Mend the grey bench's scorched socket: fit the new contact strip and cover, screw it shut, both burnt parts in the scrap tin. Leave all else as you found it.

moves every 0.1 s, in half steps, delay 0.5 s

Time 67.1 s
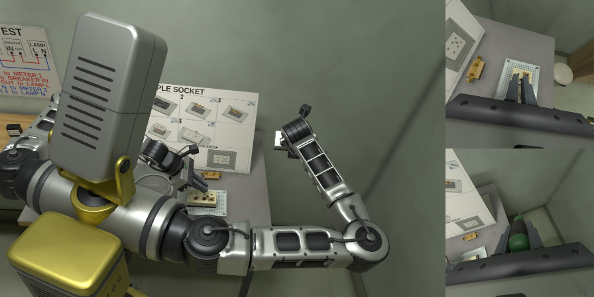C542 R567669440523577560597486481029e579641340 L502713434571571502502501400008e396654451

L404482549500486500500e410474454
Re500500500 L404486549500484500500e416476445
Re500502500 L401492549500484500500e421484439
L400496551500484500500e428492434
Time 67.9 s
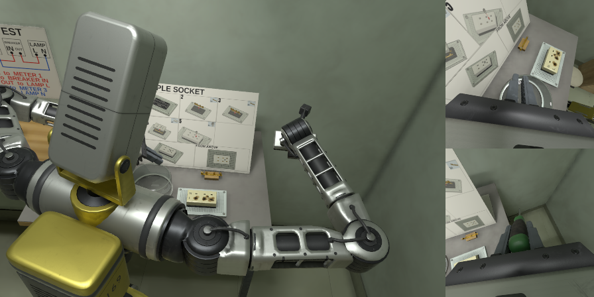C542 R567669440523577560597486481029e579641340 L464704453569571517523500403008e355643437

L401502552502484501500
L401504549500484500500
L401508549500484500500
L401514549500484500500
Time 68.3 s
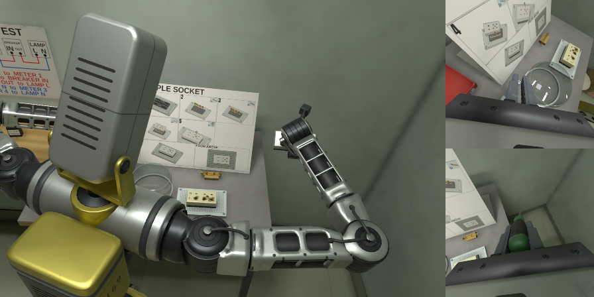C542 R567669440523577560597486481029e579641340 L440703465566570526536500407008e341643423

L403520550502484501500
L403522550502484501500
L403526548500484500500
L403528548500484500500
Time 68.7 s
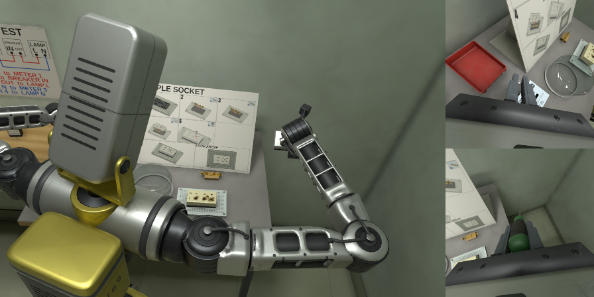C542 R567669440523577560597486481029e579641340 L419703475563571533547500412008e333645411

L404530546502484501500
L407528546500486503500
L419524541500486500500
L437520533500488500500
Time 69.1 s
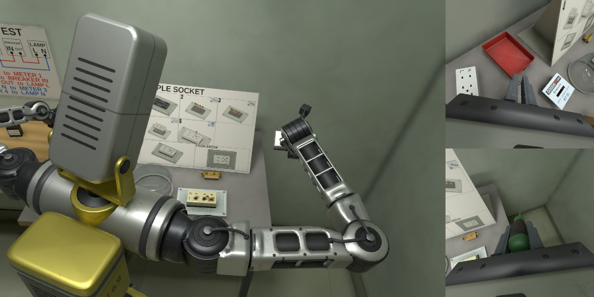C542 R567669440523577560597486481029e579641340 L401706485559571540556500417008e331646405

L463512518
hold
hold
hold
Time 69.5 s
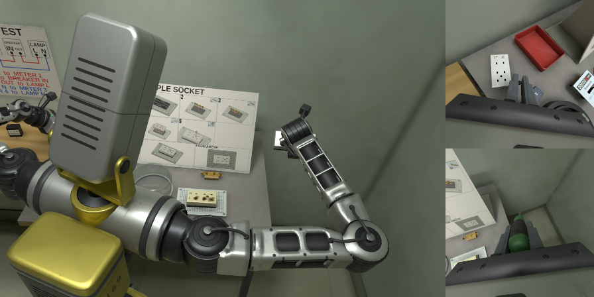C542 R567669440523577560597486481029e579641340 L378713496553571547566500425008e331646406

hold
L515510513
L530522526
L537528530
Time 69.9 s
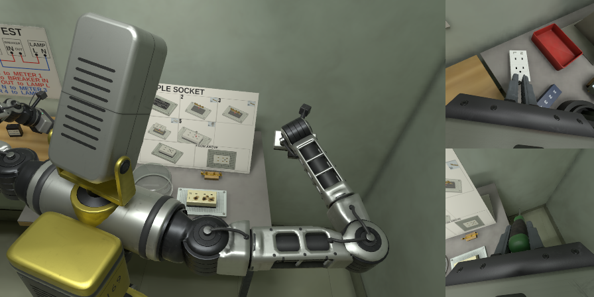C542 R567669440523577560597486481029e579641340 L369716500551571549570500428008e332646408

L533524529
L521516518
L508510507
L500510500
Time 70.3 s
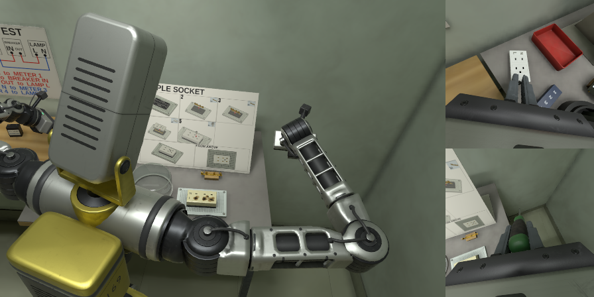C542 R567669440523577560597486481029e579641341 L370716501551571550570500428008e333646409

L498510499
L500512500
L500510500
hold
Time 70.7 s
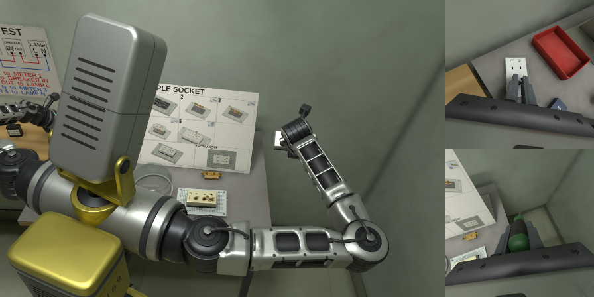C542 R567669440523577560597486481029e579641340 L377721507551571549570500428008e337647418

L500502500
hold
hold
L500500500500500500512
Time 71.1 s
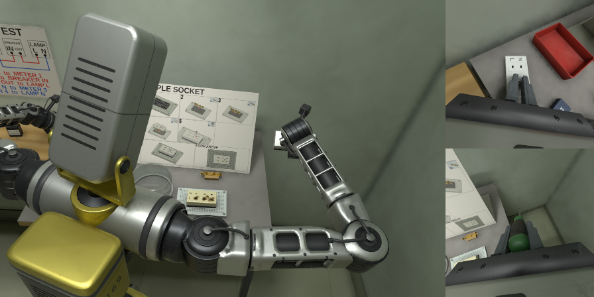C542 R567669440523577560597486481029e579641340 L377723507551571549570500428008e338648418

hold
hold
hold
hold
hold
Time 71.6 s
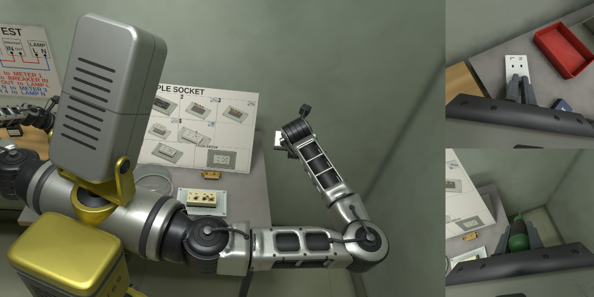C542 R567669440523577560597486481029e579641340 L377724507551571549570500428008e338648419

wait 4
L501482498500500500540
L507464495500502500540
L527460481499506502540
L552468468498510506512
L572468457498512506500
L584464449498516506500
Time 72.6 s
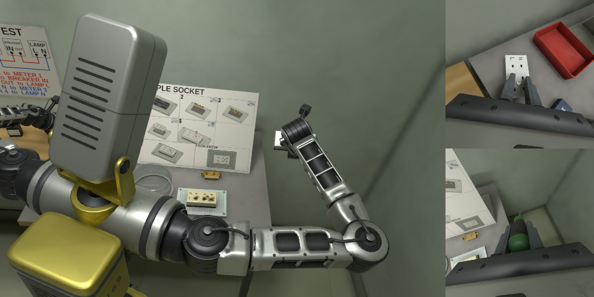C542 R567669440523577560597486481029e579641340 L377724507551571549570500428020e338648419

L588462445496518507500
L590462446496516507500
L591466444496516507500
L591472441496518507500
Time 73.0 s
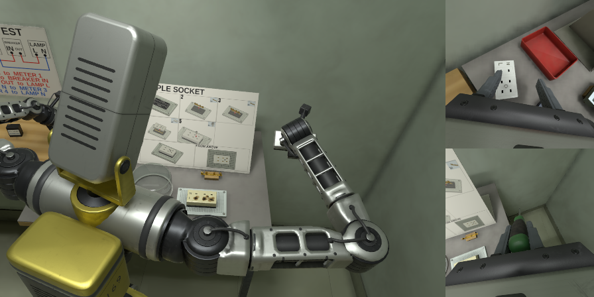C542 R567669440523577560597486481029e579641340 L384716502551572546566501425072e336646415

Re498500499 L593478443498518506500e516486527
L594486441498518506500e525484535
L594492441496518507500e530484545
L594498441496516507500e542484552
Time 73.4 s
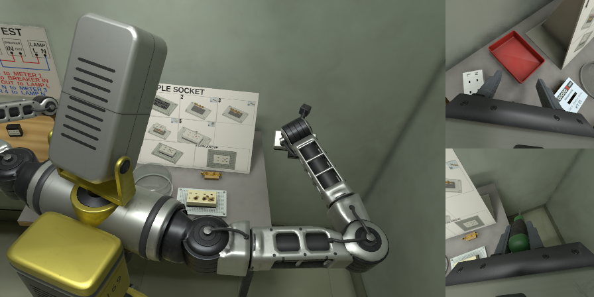C542 R567669440523577560597486481029e579641341 L403708490552576538557503418072e335645413

L595500443496516507500
L595500440496516507500
L595500440498518506500
L594502441498518506500
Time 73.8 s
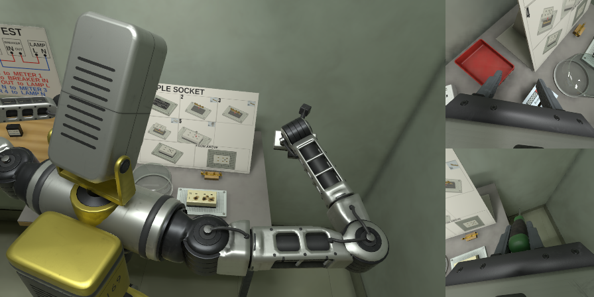C542 R567669440523577560597486481029e579641341 L423704478553579530545504411072e338642418

L594506441496516507500e581484560
L594508441496516507500e592484556
L594512441496518507500e597490550
L593516443498518506500e603500543
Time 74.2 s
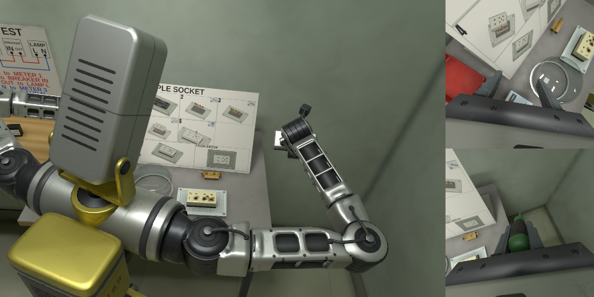C542 R567669440523577560597486481029e579642341 L444704465551583522534504406072e348639430

L591518441498516506500e609502534
L591520441498516506500e614504525
L590524443496516507500e613510517
L588522445496516507500e607514508
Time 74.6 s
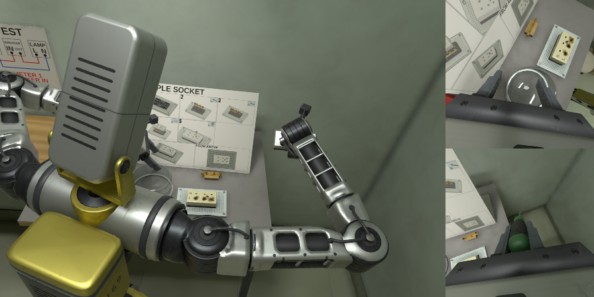C542 R567669440523577560597486481029e579641341 L464705453549586514521503402072e366636443

L578518451496514505500e594512499
L560514462497512503500
L533508481
L511502494
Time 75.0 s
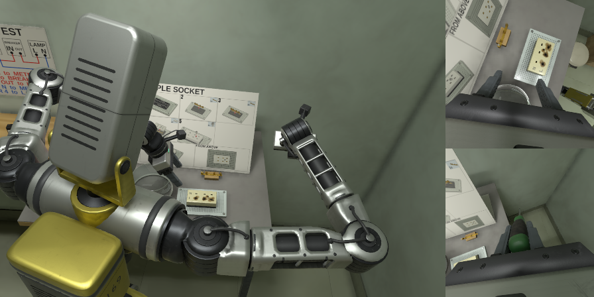C542 R567669440523577560597486481029e579641341 L483710441545589506509502400072e389636451

hold
hold
hold
L507516501
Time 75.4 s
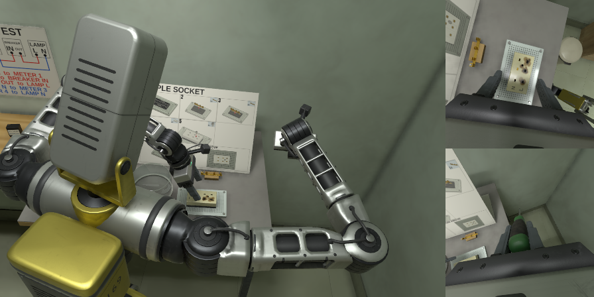C542 R567669440523577560597486481029e579642341 L498713431542591499499500400072e409638451

L513532501500502500500
L513536501
L510532501
L504530501
L501528498
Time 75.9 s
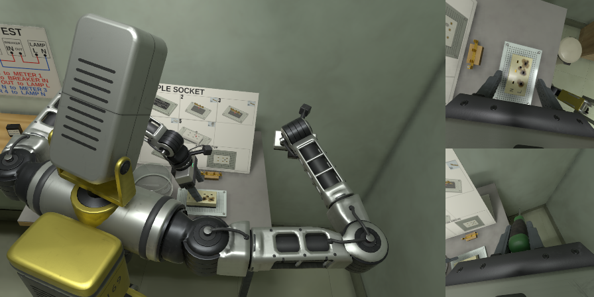C542 R567669440523577560597486481029e579642341 L499713431542591500499500400072e411639451

L500516500
L500506500
hold
L500500500500500500460
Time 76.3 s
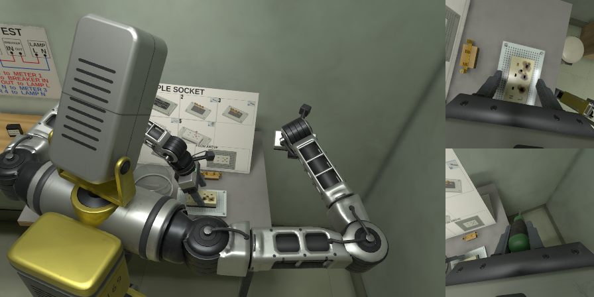C542 R567669440523577560597486481029e579642341 L501720431542591499498500400072e414643451

L500500500500500500460
L500500500500500500460
L500500500500500500490
L500500500500500500490
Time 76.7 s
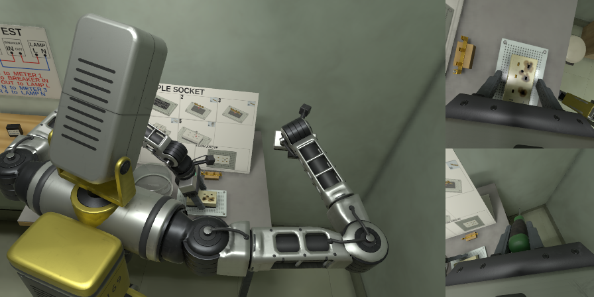C542 R567669440523577560597486481029e579642341 L502724431542591499498500400072e415646451

L500500500500500500490
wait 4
L500480500
L498462499
L497450500
L499444502
L496426505e484452500
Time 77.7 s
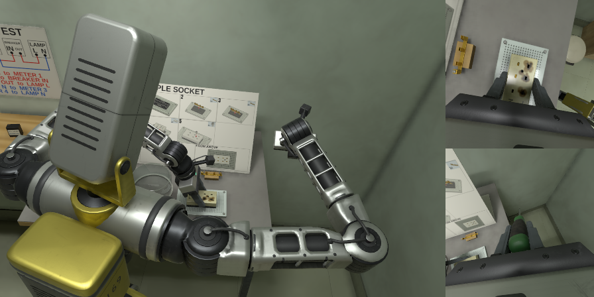C542 R567669440523577560597486481029e579642341 L502724431542591499498500400051e415646451

L493410505e481440497
L488400508e471442496
L474406512
L443436522
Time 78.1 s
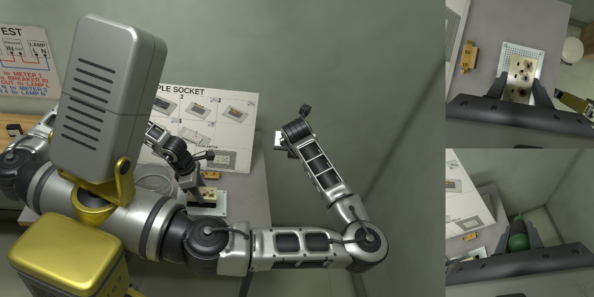C542 R567669440523577560597486481029e579642341 L501718431542591499498500400051e413642451

L416470530
L400492535
L397500535
L397502535e391506476
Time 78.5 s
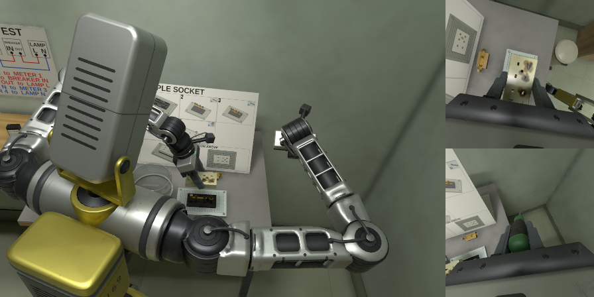C542 R567669440523577560597486481029e579641341 L500699432542591499498500400051e409631450

L397502535
L397500535
L397500535
L396502537
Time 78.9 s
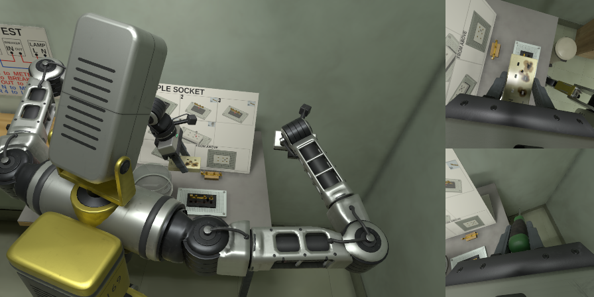C542 R567669440523577560597486481029e579641341 L484690438543590499498500400051e390628450

L399502539
L413500557
L428500576e468508472
L442502590e488502489
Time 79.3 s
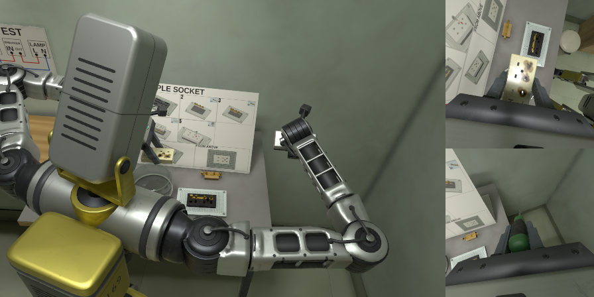C542 R567669440523577560597486481029e579641341 L462690446543590499498500400051e367631443

L450500597e503500503
L454500598
L456500599
L456500599
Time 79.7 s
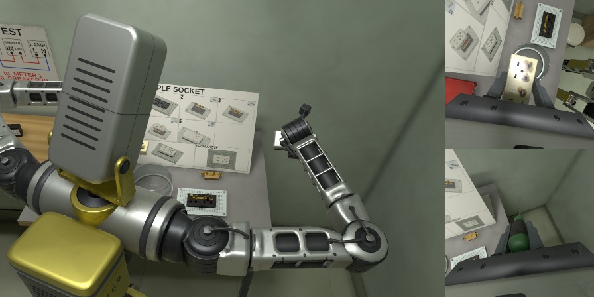C542 R567669440523577560597486481029e579641341 L441690455543590499498500400051e350636432

L456500599
L456500599
L455504597
L459522586
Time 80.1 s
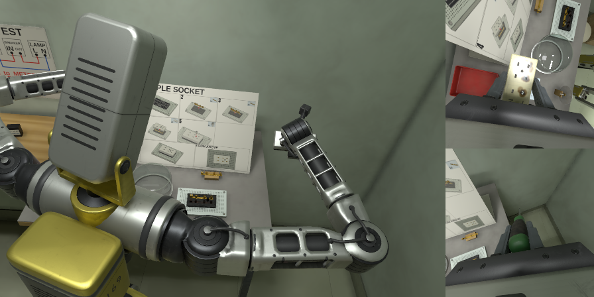C542 R567669440523577560597486481029e579641341 L430691475543590499498499400051e349637431

L465546573
L476576548502498501500
L486594522
L491592508
